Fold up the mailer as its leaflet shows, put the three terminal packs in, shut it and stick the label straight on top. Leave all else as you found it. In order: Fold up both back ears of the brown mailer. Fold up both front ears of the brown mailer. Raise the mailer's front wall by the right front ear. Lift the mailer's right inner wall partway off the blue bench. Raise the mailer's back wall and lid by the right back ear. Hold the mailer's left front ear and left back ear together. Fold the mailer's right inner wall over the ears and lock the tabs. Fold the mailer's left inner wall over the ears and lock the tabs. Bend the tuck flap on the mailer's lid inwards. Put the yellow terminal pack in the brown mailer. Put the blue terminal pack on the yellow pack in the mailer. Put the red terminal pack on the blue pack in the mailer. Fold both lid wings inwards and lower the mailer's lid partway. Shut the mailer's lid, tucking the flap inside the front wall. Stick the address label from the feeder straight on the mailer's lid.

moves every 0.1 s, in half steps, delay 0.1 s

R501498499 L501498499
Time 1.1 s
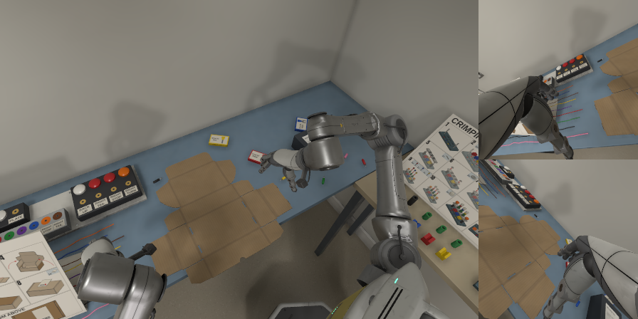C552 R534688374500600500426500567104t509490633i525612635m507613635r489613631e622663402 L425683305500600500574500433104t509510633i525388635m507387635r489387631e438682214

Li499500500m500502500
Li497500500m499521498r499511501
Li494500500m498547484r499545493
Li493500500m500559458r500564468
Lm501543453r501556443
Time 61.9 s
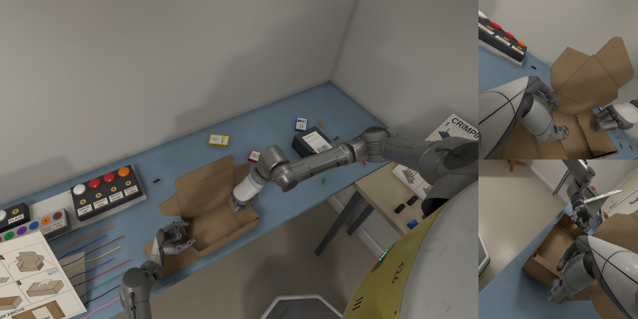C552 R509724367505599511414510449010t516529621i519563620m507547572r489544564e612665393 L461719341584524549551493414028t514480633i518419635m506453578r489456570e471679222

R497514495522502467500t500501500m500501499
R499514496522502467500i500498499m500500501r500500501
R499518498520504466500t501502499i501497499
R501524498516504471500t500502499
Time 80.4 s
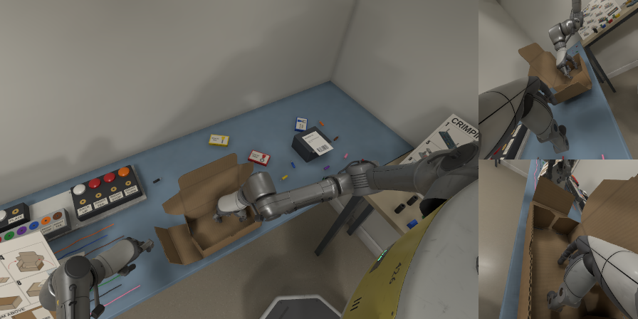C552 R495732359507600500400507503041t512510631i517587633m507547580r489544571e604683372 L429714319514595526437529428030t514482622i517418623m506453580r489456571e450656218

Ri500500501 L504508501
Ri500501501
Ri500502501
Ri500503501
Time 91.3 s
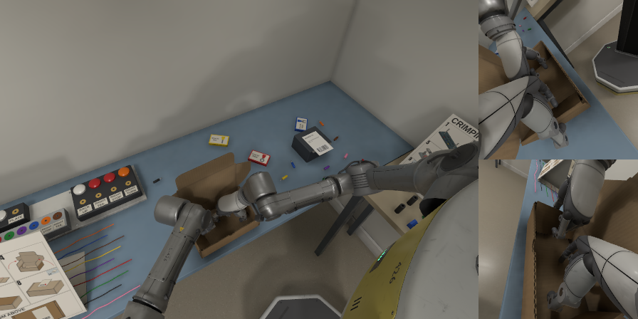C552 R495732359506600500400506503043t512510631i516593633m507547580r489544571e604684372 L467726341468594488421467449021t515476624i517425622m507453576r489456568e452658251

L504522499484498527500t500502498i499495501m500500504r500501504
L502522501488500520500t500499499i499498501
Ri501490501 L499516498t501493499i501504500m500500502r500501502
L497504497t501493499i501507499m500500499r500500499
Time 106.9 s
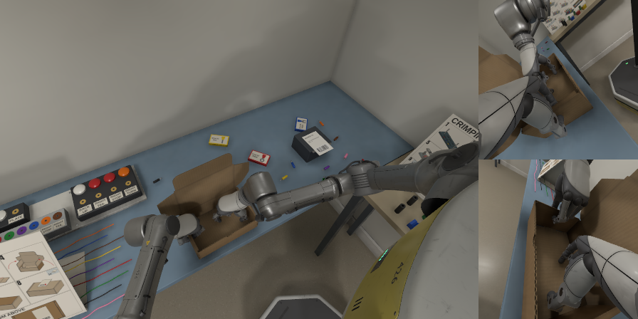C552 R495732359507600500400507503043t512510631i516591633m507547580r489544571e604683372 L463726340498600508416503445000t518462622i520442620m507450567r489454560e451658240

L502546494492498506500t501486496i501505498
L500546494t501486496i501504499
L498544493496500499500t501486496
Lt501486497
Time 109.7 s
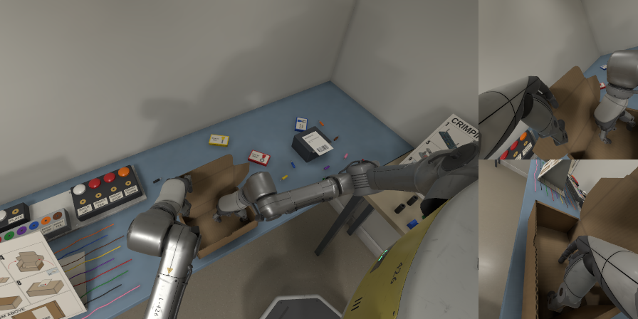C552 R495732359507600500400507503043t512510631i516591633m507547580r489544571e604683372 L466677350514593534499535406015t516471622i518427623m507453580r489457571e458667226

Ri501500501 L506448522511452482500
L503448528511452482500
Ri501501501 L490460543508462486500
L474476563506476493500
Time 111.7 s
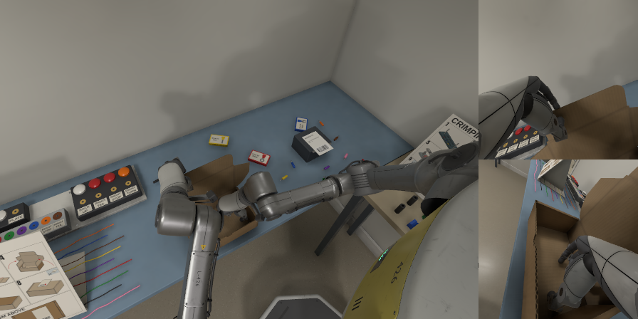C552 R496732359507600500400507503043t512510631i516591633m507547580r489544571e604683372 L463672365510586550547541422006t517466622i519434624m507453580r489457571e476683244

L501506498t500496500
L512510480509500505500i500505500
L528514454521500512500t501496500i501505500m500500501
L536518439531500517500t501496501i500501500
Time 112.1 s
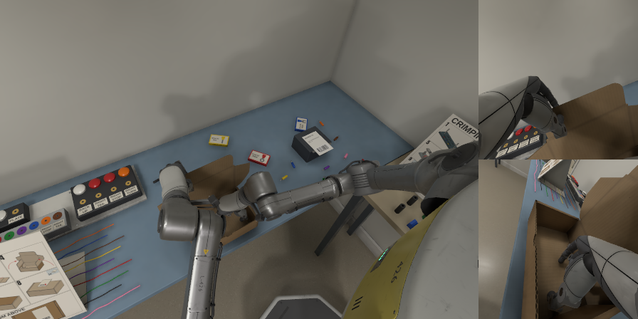C552 R495732359506600500400507503043t512510631i516591633m507547580r489544571e604683372 L464672363507584554546546424000t518462622i519437624m507453579r489457571e478684241

L532528445532500519500
Ri501502501 L523536461533500517500t501496500i500499499
L516546473533500517500t500499500i500502499
L508558488533500517500t500494497i501508496m500500501r500500499
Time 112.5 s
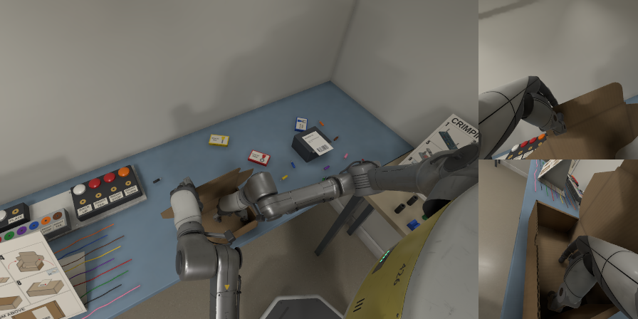C552 R496732359507600500400507503044t512510631i516593633m507547580r489544571e604683372 L470675353496569572537568437000t518457622i519436624m507452578r489457571e496693225

L502566499533500517500t501488494i503516492m500501499r500500497
Ri501500501 L496562507533502517500t502481490i505525486m500500497
L495554511533502517500t501484492i504522488r500500497
Ri501501501 L495542511523500513500t501492496i502511495m500500499r501500500
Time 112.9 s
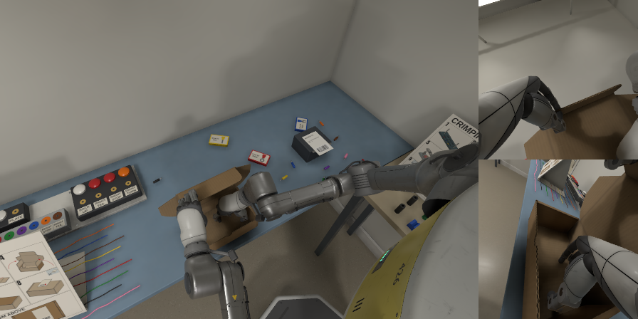C552 R496732359507600500400507503043t512510631i516592633m507547580r489544571e604683372 L470684352488548587526586456000t519454621i519437623m507453575r489457569e513698220

Lt500499499i499500500m500500502r500500502
L499516504500500500500t500499499i499500500
Li499500500
L499506502t500500499i500501500
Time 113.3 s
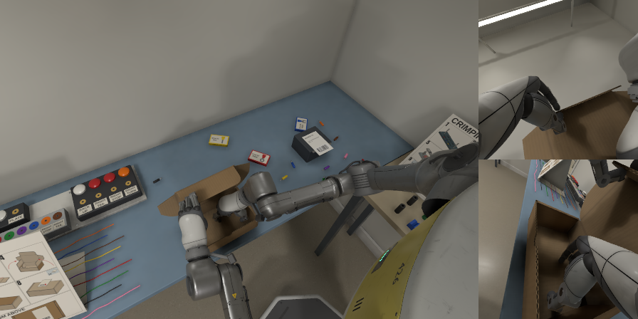C552 R496732359507600500400507503043t512510631i516592633m507547580r489544571e604683372 L470687353486540590522590463000t519456622i519434624m507453576r489457570e518699222

Li500501500
Lt499506499i499497499
Ri502502501 Lt498514500i499493499m500500502r500500501
Lt497515501i498491499
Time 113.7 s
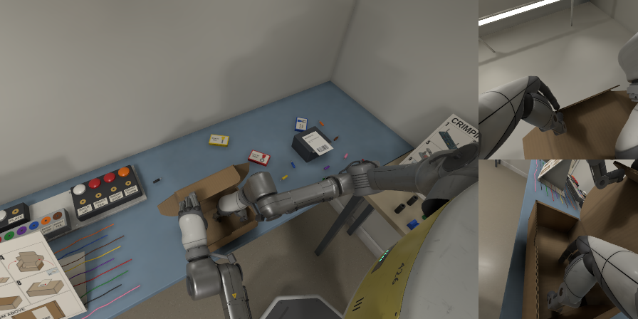C552 R496732359507600500400507503043t512510631i516592633m507547580r489544571e604683372 L470687353486541590522590463000t519457621i518432624m507453577r489457570e518699222

Lt498510501i499493499m500500503
Li499497500
Li500501500m500501502
Ri501501501
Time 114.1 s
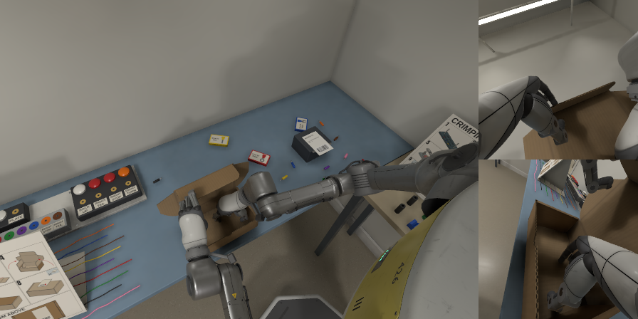C552 R496732359507600500400507503043t512510631i517592632m507547580r489544571e604683372 L470688353486541590522590463017t516471622i517422623m507453580r489457571e518699222

Li500503500
Li500503500
hold
Li500504500
Ri500501501 Lm499500501
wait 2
L501490496495500496500i501504499m500499500
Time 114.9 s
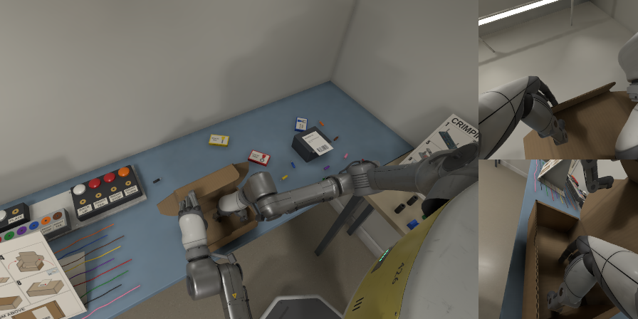C552 R496732359507600500400507503043t512510631i516592632m507547580r489544571e604683372 L470687353486541590522590463016t516471622i517424624m506454581r489457571e518699222

L507472490488500492500
L512458479484500491500i501504499
L519452468484500491500
Ri501502502 L520452464486500492500i500502500
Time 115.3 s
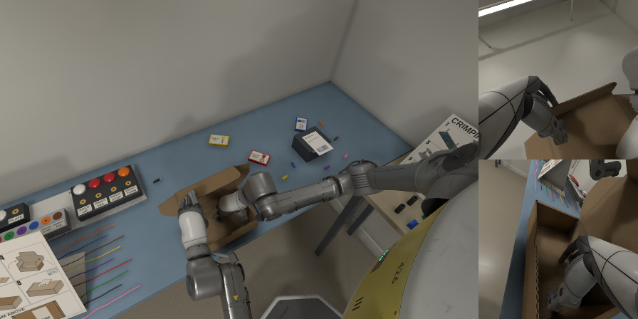C552 R496732359507600500400507503043t512510631i516592632m507547580r489544571e604683372 L470684352487546588525587458016t516471622i518426624m506453580r489457571e516698219

L520454466486500490500
L515466475490500493500i499499500
L510478486495500496500
hold
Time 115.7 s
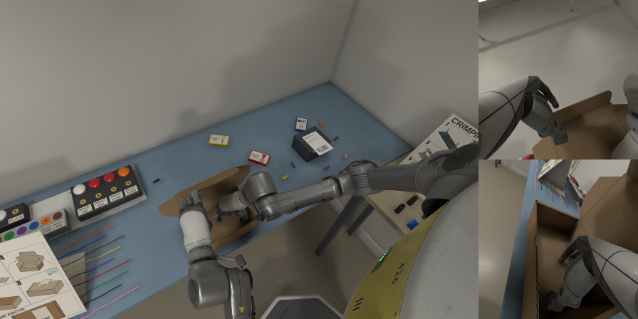C552 R496732359507600500400507503043t512510631i516592633m507547580r489544571e604683372 L475674344491557582531580448015t516471622i518427624m506453581r489457571e512697213

Li500501500
L500500500
hold
Ri501503501
hold
R507512498i501503500 L497502495498502506500t500503500i500498500
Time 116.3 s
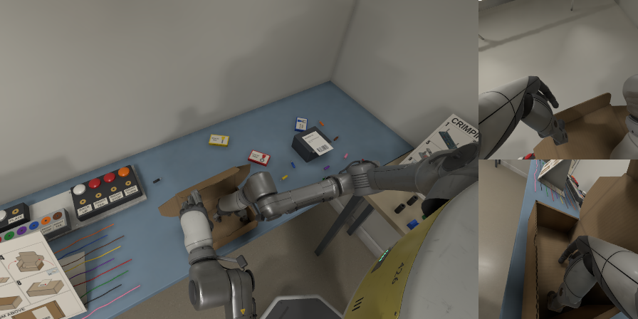C552 R496732359506600500400506503043t512510631i516591633m507547580r489544571e604683372 L476673343491557581532579448015t516471622i518427624m506453581r489457571e511696212

R505472497 L486510475494510523500t499506500i499494500
R505428495500502492500t499498502i501504502 L477520456491518541500t499509500i499491500
R512396501501506496500i500501502 L472524444490522551500t499508500
R533400507498510499500t499498502 L472526444489522553500
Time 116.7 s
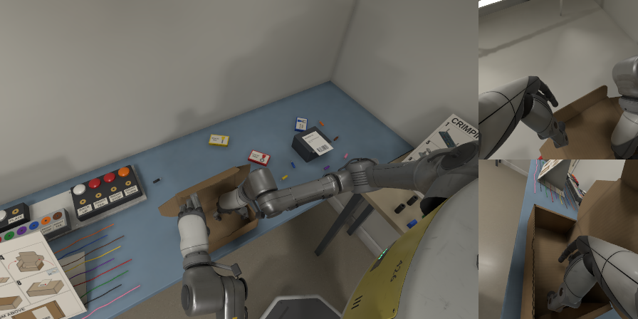C552 R496726359509600500400509504045t512510631i517595634m507547580r489544571e602682374 L473675339487559580516581443023t515476622i517421624m506453581r489457571e502692204

R564426524497518503500i499498500 L472526453489522553500
R589456539496528505500 L471530463489522553500
R603480548496532505500 L466534472490520551500
R607490549496532507500 L462536479490520551500
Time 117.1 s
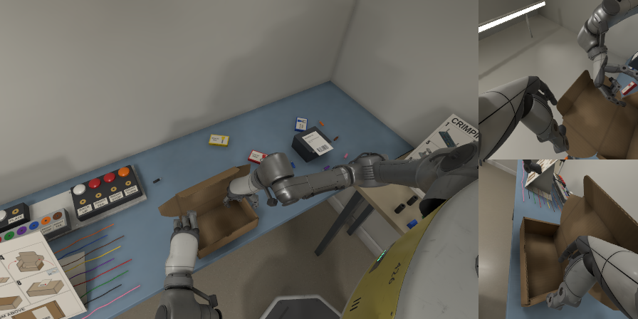C552 R505711362507600498401507514047t512508633i516595635m507547580r489544571e613680377 L466680330478558578480576438030t515481622i517418624m506453581r489457571e484678190

R605492548496532507500 L458538488489522553500
R602492549496534507500 L456542494487522553500
R596494556496536507500 L452542499488520551500
R579494568498540508500 L451540503488520551500
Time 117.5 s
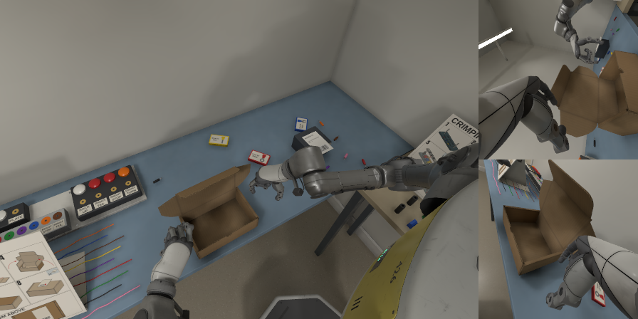C552 R525708372500600493407503537047t512508633i516594635m507547580r489544571e637679372 L458688326468553578445557439030t514481622i517418624m506453581r489457571e471667188

R531496581497542510500 L452532509490520551500
R485500591495540509500 L450524517488520551500
R451502592496538507500e437520511 L447514527487522553500
R435502590498536508500e421520515 L450506530489520547500
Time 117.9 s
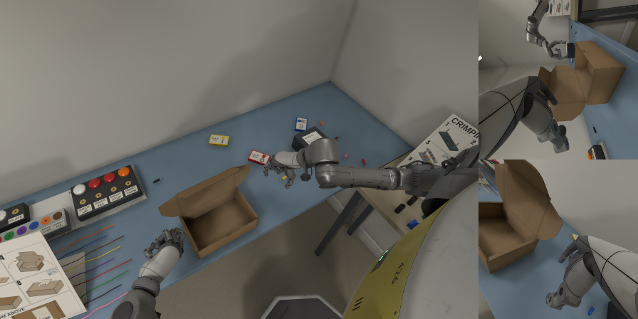C552 R535708389490599491423498564047t512508633i516594635m507547580r489544571e645679367 L446696328460544580418522447030t514481622i517418624m506453581r489457571e461659194

R431502584498534508500 L472500519494512528500
R433500583500532508500 L493496504497504510500
R434498581500532508500
R433498583499534510500
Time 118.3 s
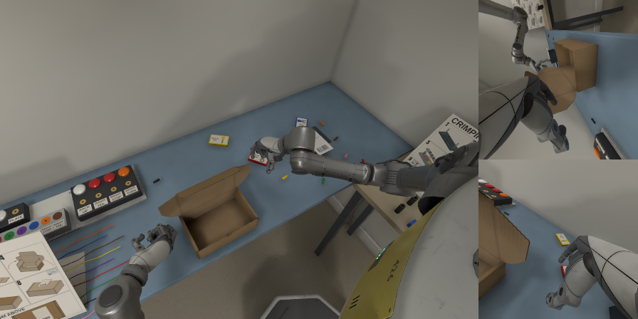C552 R523709406484598491439498580047t512508633i516594635m507547580r489544571e628683370 L438697333458539582411500454030t514481622i517418624m506453581r489457571e453653200

R431500584497534510500
R431502584498532508500e402492516
R431500584500534508500e401484520
R431500583500534508500
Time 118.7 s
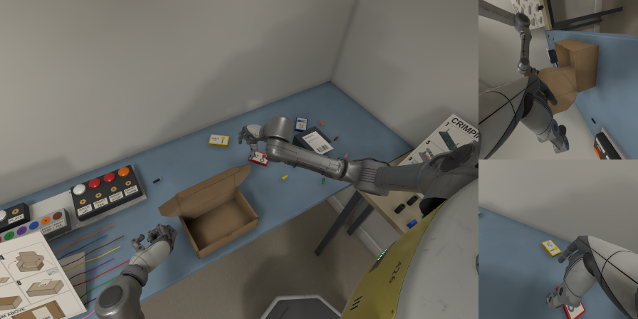C552 R509709423476597493460497592047t512508633i516594635m507547580r489544571e609683373 L439697332458539582411500454030t514481622i517418624m506453581r489457571e453653200

R431498583500534508500
R431500583499534510500
R434514579497534510500
R441532571497534510500
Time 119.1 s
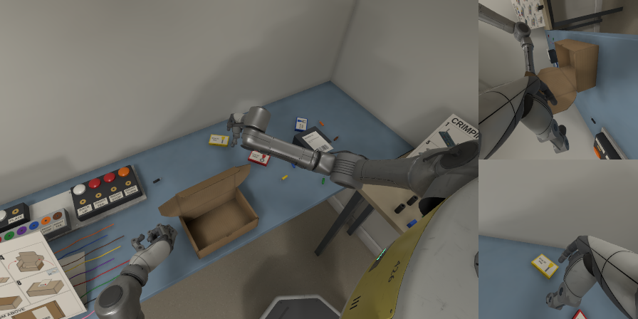C552 R492710444469595498487498599047t512508633i516594635m507547580r489544571e588678376 L439697332458539582411500454030t514481622i517418624m506453581r489457571e453653200

R453554555500534508500
R467564536500530506500
R483546518501520504500
R494520507
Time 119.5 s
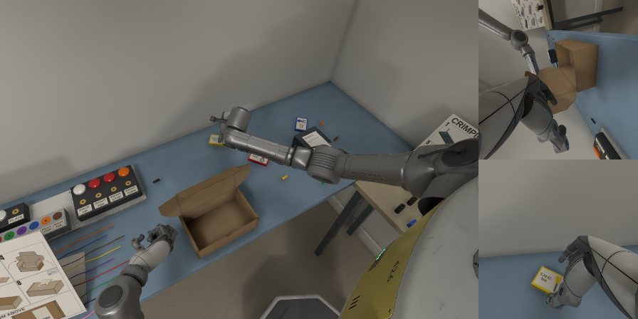C552 R482721456464593503510501600047t512508633i516594635m507547580r489544571e569671375 L438697333458539582411500454030t514481622i517418624m506453581r489457571e453653199

R499504502501504502500
hold
hold
hold
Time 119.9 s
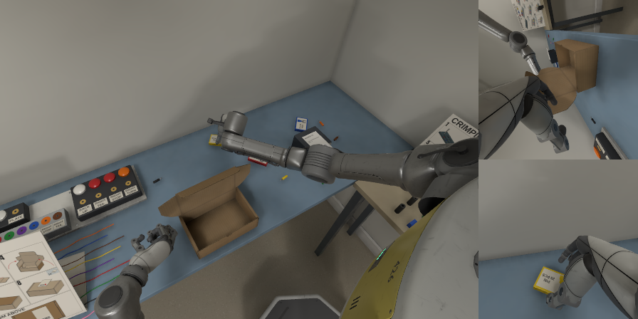C552 R481724457463593505514501599047t512508633i516594635m507547580r489544571e566669375 L439697332458539582411500454030t514481622i517418624m506453581r489457571e453653199

hold
R502498499
L504496499
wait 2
R504502499 L504498501
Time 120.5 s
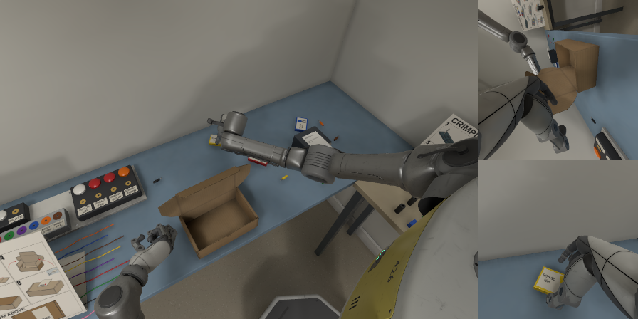C552 R481724457463593505514500599047t512508633i516594635m507547580r489544571e566669375 L439696332458539582411500454030t514481622i517418624m506453581r489457571e453652199

R504516501500498500500
R506530502 L504498499
R506530502
R504526499
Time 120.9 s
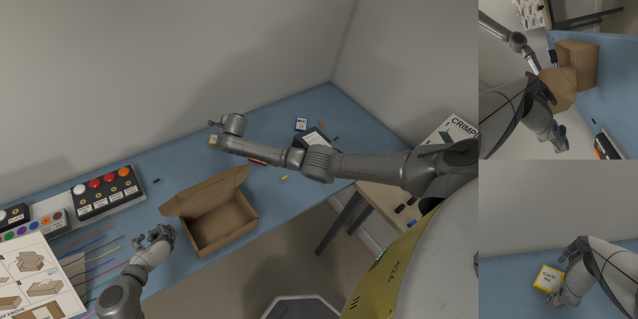C552 R481727458463593505513500599047t512508633i516594635m507547580r489544571e565669374 L439696332458539582411500454030t514481622i517418624m506453581r489457571e453653199

R505522497
R503520497
R502512499
hold
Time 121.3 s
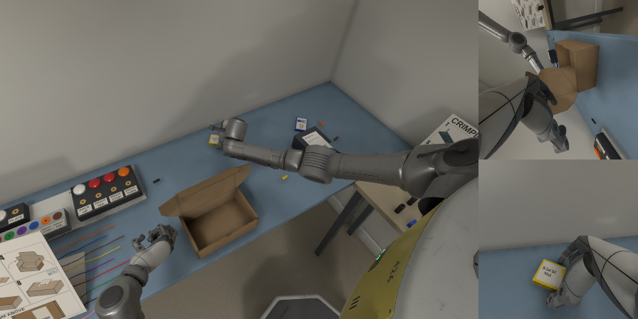C552 R481733458463593505513500599047t512508633i516594635m507547580r489544571e563668374 L439696332458539582411500454030t514481622i517418624m506453581r489457571e453652199

hold
Rt500502498i500498498
Rt501505495i500495495
Rt501506495i500495495
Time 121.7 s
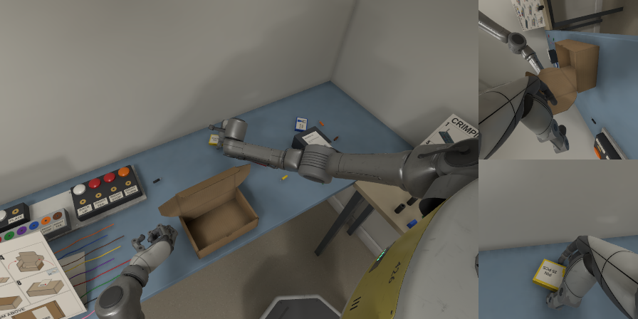C552 R481733458463593504513501599047t512508633i516594635m507547580r489544571e563667374 L439696332458539582411500454030t514481622i517418624m506453581r489457571e453653199

Rt501506495i500495495
Rt501505495i500495495
Rt501505495i500495495
Ri500496496
